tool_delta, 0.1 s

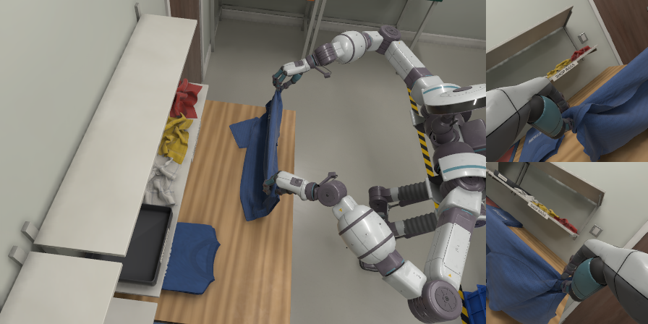R 257 1186 1303, -41 91 -7, -89 -41 -19, 0, tips 22 49 151, 30 68 154, 6 68 153. L 198 1188 726, -37 91 16, 84 41 -36, 3, tips 25 -49 152, 30 -73 155, 6 -72 154. Base. Camera 2194, 5 81 58, 100 -7 0

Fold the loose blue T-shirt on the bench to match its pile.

R507472513502500500500t502518493i499485494m500495498 L506529514498501500497t499481493i499516494m500507497 B500500500
